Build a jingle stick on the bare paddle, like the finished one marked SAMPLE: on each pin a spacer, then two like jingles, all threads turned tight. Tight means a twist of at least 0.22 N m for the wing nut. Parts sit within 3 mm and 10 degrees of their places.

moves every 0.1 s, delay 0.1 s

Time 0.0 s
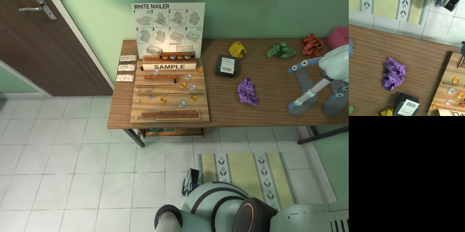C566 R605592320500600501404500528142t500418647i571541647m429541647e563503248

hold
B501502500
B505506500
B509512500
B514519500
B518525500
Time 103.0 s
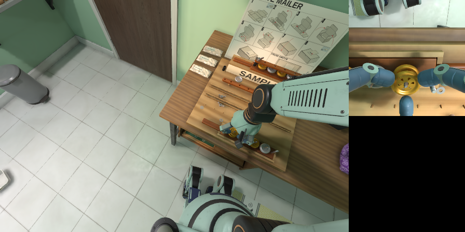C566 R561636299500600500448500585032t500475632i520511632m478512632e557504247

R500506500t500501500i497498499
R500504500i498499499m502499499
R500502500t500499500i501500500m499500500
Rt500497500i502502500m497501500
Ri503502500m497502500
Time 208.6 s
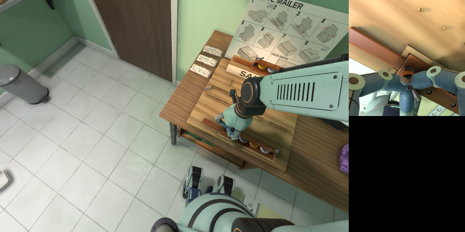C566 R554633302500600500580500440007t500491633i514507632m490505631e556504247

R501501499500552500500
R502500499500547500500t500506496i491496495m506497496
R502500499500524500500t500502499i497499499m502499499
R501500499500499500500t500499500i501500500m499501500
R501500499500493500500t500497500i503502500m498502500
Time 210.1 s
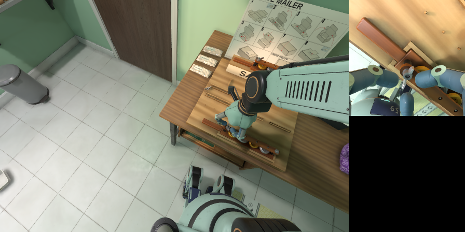C566 R554627302500600500600500493024t500480633i517510633m483510633e556502242

R500500500500449500500
R500500500500449500500
R500500500500449500500
R500501500500448500500
R500500500500448501500
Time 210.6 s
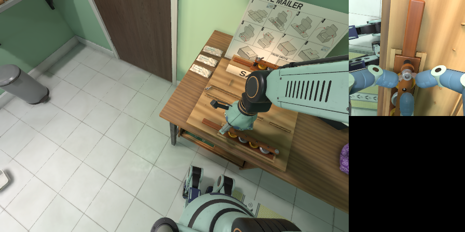C566 R554627302500600500561500579024t500480633i517510633m483510633e556502242

R500500500499449501500
R500500500500449500500
R500500501500448500500
R500500500500448500500
R500500500500449500500
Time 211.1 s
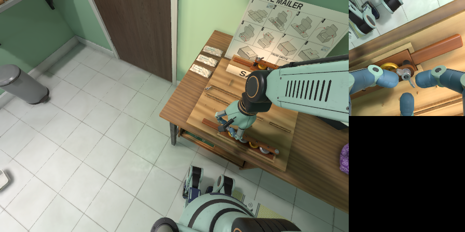C566 R554627302500600500469500595024t500480633i517510633m483510633e556502242

R500500500500449500500
R500500500500449500500
R500500500500449500500
R500500500499449500500
R500500500499453500500
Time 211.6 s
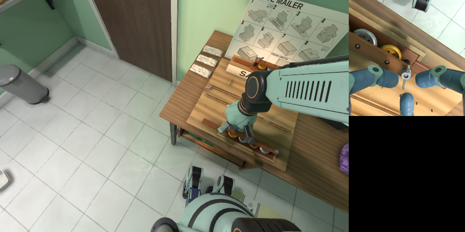C566 R554627302500600500407500536024t500480633i517510633m483510633e556502242

R500500500500470500500
hold
hold
hold
R500501500500505500500
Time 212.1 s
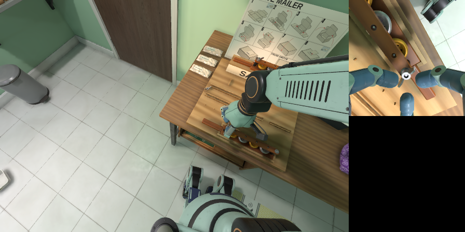C566 R554627302500600500400500501024t500480633i517510633m483510633e556502242

R500501500500509500500
R500501499500511500500
R500502499500510500500
R500508500500506500500
R500513500t500505500i496497500m504497500
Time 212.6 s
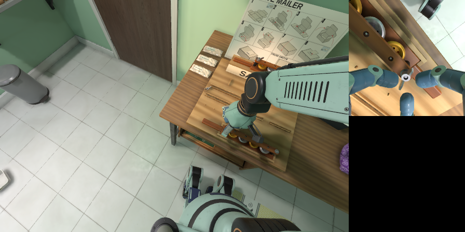C566 R554629302500600500401500517024t500480633i517510633m483510633e556502242

R500512500
R500508500t500504500i496497500m504497500
R500504500t500504500i495498500m504498500
R500502500500504500500t500504500i495498500m504498500
R500501500500523500500t500499500i500500499m505497500
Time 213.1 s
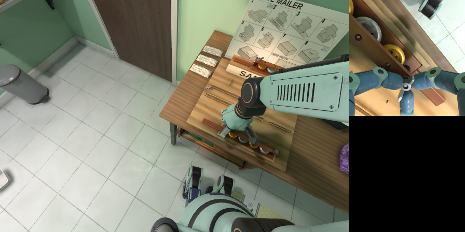C566 R554633302500600500402500518012t500486633i512507633m488507633e556504247

R500500500500543500500i501500500
R500500500500552500500m505496499
R501501499500553500500m505495499
R501501499500555500500m505494499
R501500499500554500500t500502499i497498498m502495497
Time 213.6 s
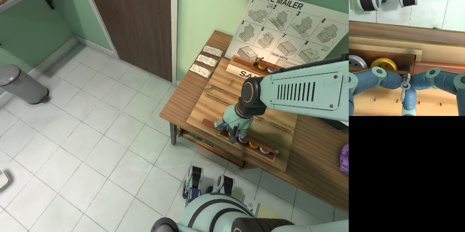C566 R554633303500600500458500591011t500484633i512507633m493507635e556504247

R501501499500554500500t500506497i493496496m505493494
R500501498500554500500t500509495i490494493m509491491
R500501498500554500500t500509494i491495493m509491490
R500500499500554500500
R500500499500555500500i492495494m509489491
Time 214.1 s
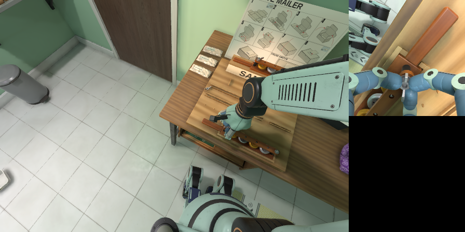C566 R555633303500600500547500588008t500485632i509506632m494509633e556504247

R500500499500554499500t500508495
R500500499500554499500m506487491
R499500499500553500500
R499500499500555500500m504486492
R499500499500555500500
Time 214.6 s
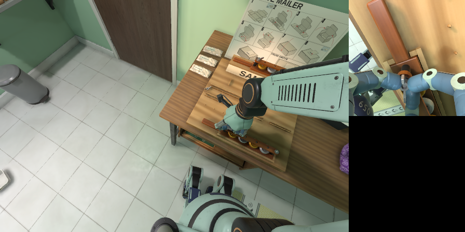C566 R555633302500600500600500495007t500485632i509505631m497510632e556504247

R499500500500554500500
R499500500500553500500m504484492
R499499500500554500500
R499499500500550499500t500506497i494497497m504490494
R499499500500526499500t500502499i498499499m501496499
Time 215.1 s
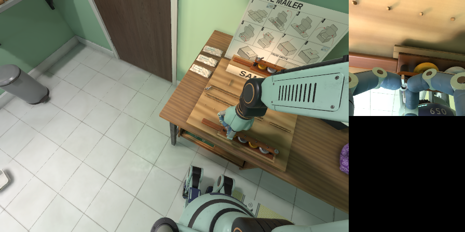C566 R555633302500600500557500418007t500485632i509504631m497509632e556504247

R500499501500500500500t500499500i501501500m499501500
R500500501500493500500t500497500i503502500m497502500
R500498500t500495500i504503500m495503500
R500489500500499500500t500494499i507504500m487504499
R500481500500496500500t500499500i504503501m490501500
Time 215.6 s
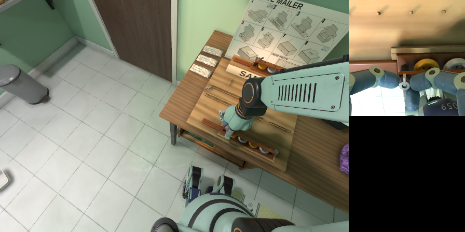C566 R555631302500600500551500414018t500479632i513508631m491512633e556503245

R500486500500478500500t500502500m494500500
R501495500500459501500m498497500
R501499501500450501500
R501500501500449500500
R501500500500448500500m500499500
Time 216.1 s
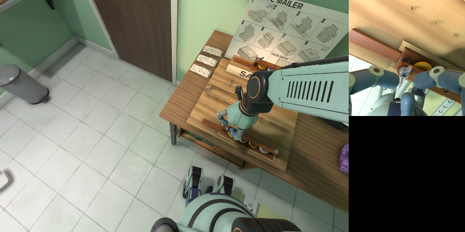C566 R555627302500600500595500469021t500481632i516509632m484510632e556502242

R501500500500449500500
R501500500500448501500
R501501500500448501500
R501501500500448500500
R501500500500449500500
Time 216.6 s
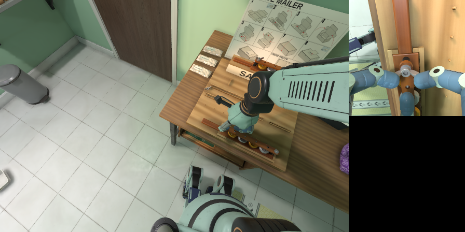C566 R556628302500600500585500553021t500481632i516509632m484510632e556502242

R501500501500449500500
R501500501500449500500
R500500500499448500500
R500500500499449500500
R501500501500449500500
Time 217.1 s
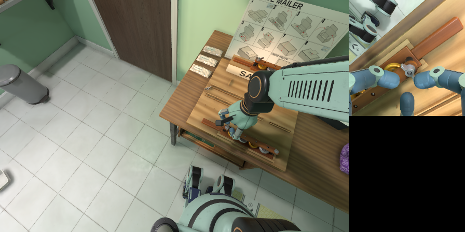C566 R556628302500600500492500600021t500481632i516509632m484510632e556502242

R501500501500449501500
R501500500500449501500
R501500500500449500500
R501500500500449500500
R501500500500449500500
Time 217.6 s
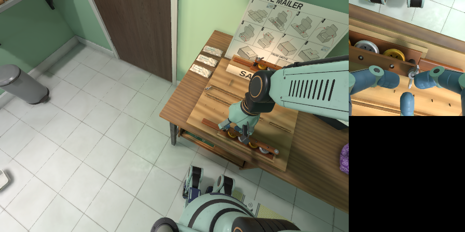C566 R556628302500600500418500558021t500481632i516509632m484510632e556502242

R501500500500449500500
R501500500500451500500
R501500500500471500500
R500500500500490500500
hold
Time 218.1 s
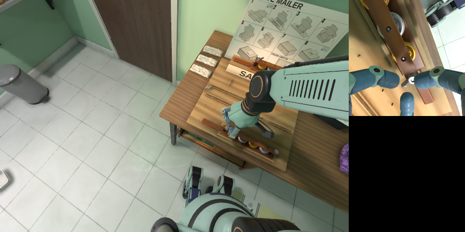C566 R557628302500600500401500487021t500481632i516509632m484510632e556502242

hold
R500500501500492500500
R500500502500484500500
R499501502500482500500
R499501501500482500500
